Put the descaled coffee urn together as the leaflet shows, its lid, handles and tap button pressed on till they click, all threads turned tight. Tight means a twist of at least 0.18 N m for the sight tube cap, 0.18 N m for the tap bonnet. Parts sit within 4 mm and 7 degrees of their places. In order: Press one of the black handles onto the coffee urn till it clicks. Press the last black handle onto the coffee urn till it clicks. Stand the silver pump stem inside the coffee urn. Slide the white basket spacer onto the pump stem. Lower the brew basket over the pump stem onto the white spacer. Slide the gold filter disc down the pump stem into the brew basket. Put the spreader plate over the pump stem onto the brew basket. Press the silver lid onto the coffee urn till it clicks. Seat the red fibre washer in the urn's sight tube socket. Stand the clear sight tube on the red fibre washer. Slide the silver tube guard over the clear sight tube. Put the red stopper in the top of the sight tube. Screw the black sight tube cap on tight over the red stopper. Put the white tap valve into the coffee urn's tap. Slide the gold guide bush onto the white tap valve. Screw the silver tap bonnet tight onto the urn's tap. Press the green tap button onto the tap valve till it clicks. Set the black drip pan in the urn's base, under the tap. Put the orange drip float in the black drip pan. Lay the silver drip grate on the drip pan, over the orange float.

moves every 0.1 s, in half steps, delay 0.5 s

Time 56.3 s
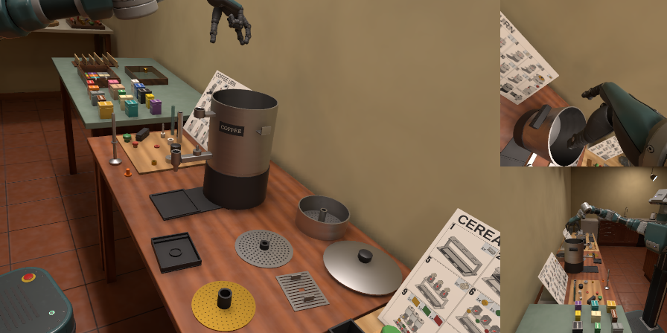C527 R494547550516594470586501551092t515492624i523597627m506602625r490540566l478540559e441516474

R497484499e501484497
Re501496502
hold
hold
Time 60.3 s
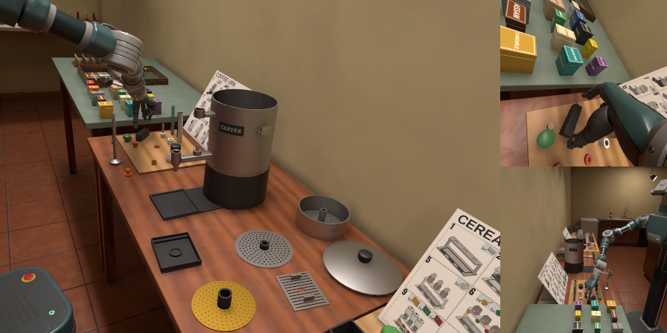C527 R411647610500600499518501598092t515492624i523597627m506602625r490540566l478540559e423559514

hold
R497502499
R501518496
R502536493498500501500
R500542494
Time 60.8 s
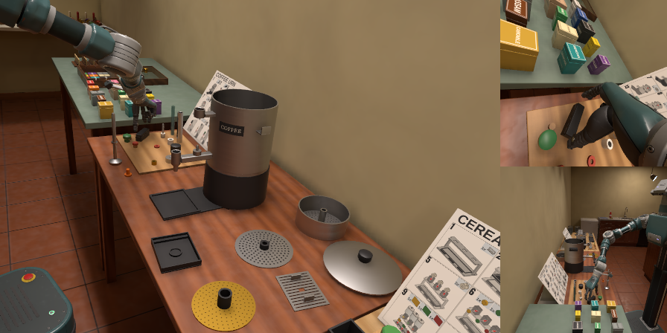C527 R411649610500600500518500598092t515492624i523597627m506602625r490540566l478540559e421561515

R497536497
R497520499
hold
hold
hold
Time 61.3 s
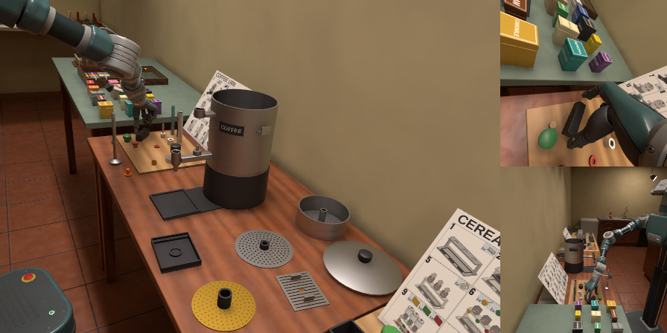C527 R412652609500600499518501598092t515492624i523597627m506602625r490540566l478540559e420563515

hold
hold
R499500498
hold
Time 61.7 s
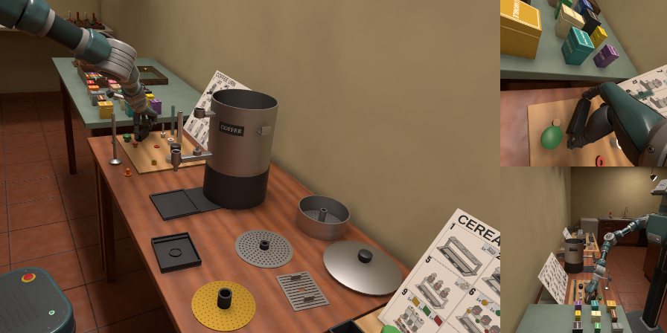C527 R412657609499600499518501598092t515492624i523597627m506602625r490540566l478540559e417565516

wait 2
Rt500504500m500497500
Rt500509500i500498498m500491500
Rt500513500i500495498m500487500
Rt500512500i500494499m500487500
Rt500502500i501492499m500499500
Rt500507501i500498501m500497500
Rt501521500i500493501m500491500r500501498l501500498
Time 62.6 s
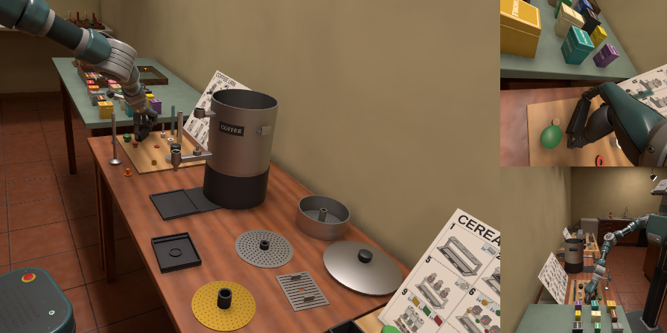C527 R412657609499600499518501598091t515493624i523597627m506601625r490540566l478540559e417565516

Rt502534498i499489501m500485499r500500497
R497494499t502535496i499485500m500483498l501500497
R497478499i499484500m500482498r500500497
R501458496r500500497l500500498e523474492
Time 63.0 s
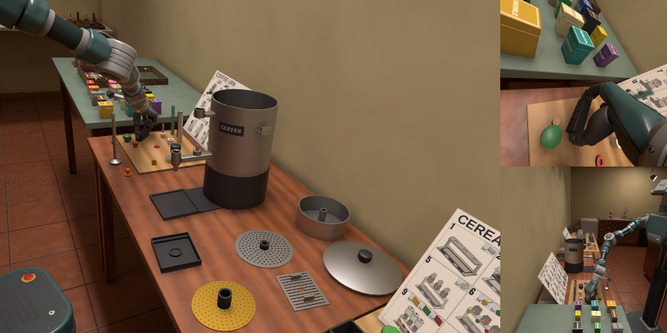C527 R413657609499600499518501598076t515501624i523593625m506592625r490540566l478540559e417565516

R509438484500502500500l500500498e538462482
R521428471500506500500r500500497l500501498
R534422460500510500500
R542420451500512500500r500501497l500501498
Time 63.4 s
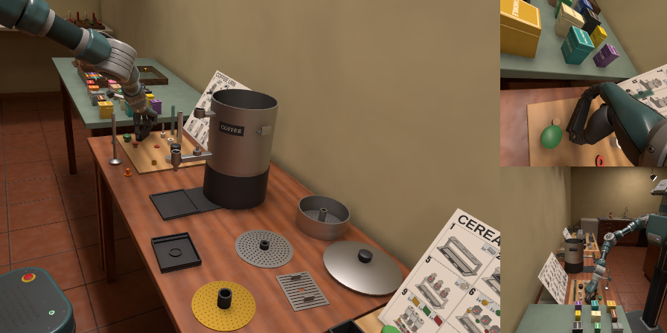C527 R412657609499600499518501598074t515504625i524593626m506593625r490540563l479540557e418565516

R547418447500514500500
R547420442498514501500e544448439
R549420442498514501500r500501498l500501498e539444439
R551420441498514501500e534446436
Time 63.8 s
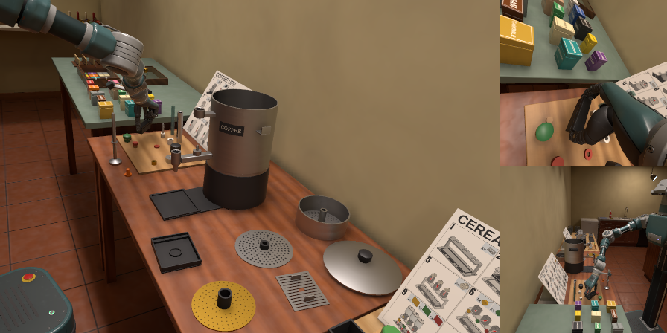C527 R415646606500600499520501598074t515504625i524593626m507593625r490540560l479540554e425559511

R551420441500514500500e528450432
R551420443500514500500t501533496r499502499
R551420443498514501500
R551420441498514501500
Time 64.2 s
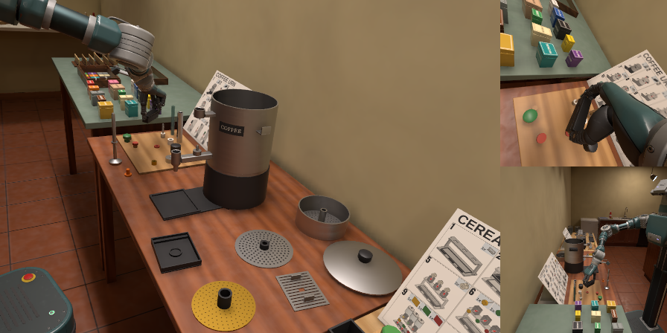C527 R424630595500600500529501596074t515504625i524593626m507593625r490541558l478541553e435550498

R553422440500514500500
R554424438500514500500
R558428436498514501500e501462434
R559430436498514501500e498460437
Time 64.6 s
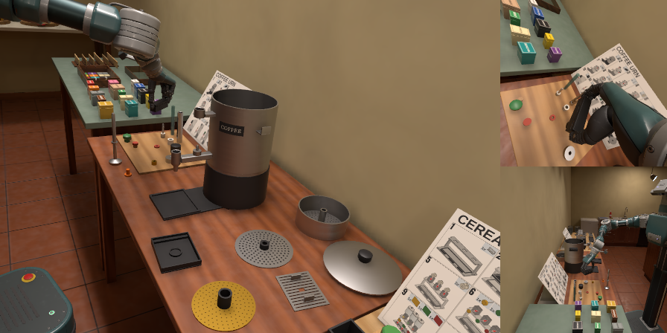C527 R434615585499600500537500593074t515504625i524593626m507593625r490542556l478542551e441539484

R561436435500514500500
R563440432500514500500
R566444429500516500500
R567450428500516500500
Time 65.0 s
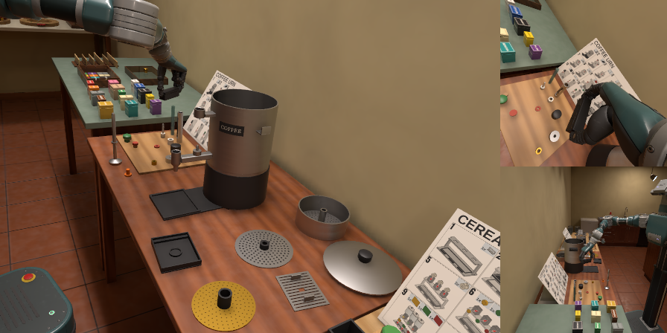C527 R446598571499600500548500588074t515504625i524593626m507593625r490543556l478542551e443531469

R569456428500516500500
R571462427498514501500e484490450
R574468424497514499500e484488457
R576474423499514498500
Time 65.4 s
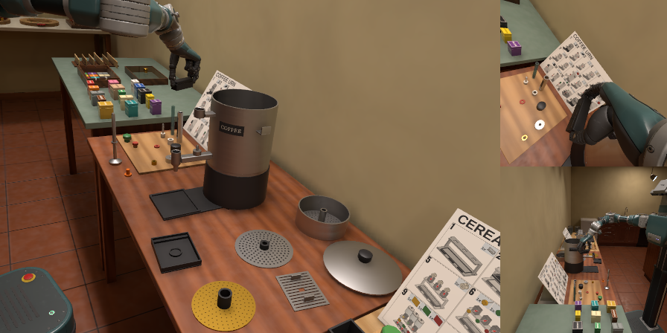C527 R459585558499600500556501583074t515504625i524593626m507593625r490543556l478542551e442525456

R576480423499516498500
R576486423500516500500
R576492423500514500500
R578496422499514498500
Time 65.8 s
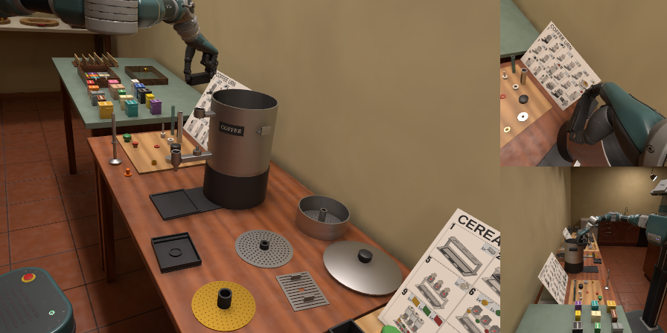C527 R474576543498600500565501576074t515504625i524593626m507593625r490543556l478542551e439522444

R578498422499514498500
R578500422499516498500
R578502422499516498500e501498502
R577504425499514498500e504498511
